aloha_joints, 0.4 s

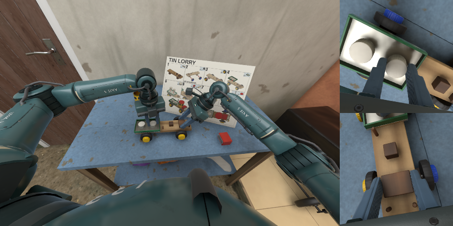R joints 57 16 -55 83 -95 85 -53, 466 38 68, -19 58 -79, 95 30 -1, 42. L joints 77 44 -79 111 -98 95 97, 426 168 79, 0 0 -100, 52 -85 0, 30. Torso joints 294. Base. Head 13 44. Camera 109 18 466, 70 16 -69, 22 -98 0
[1.350, 0.771, -1.374, 1.930, -1.709, 1.665, 1.690, 0.27, 1.002, 0.281, -0.960, 1.443, -1.652, 1.481, -0.921, 0.38, 0.294, 0.000, 0.000, 0.000, 0.221, 0.767]

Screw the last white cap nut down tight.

[1.369, 0.772, -1.397, 1.928, -1.699, 1.656, 0.727, 0.22, 1.002, 0.281, -0.960, 1.443, -1.653, 1.480, -0.919, 0.33, 0.294, 0.000, 0.000, 0.000, 0.219, 0.767]
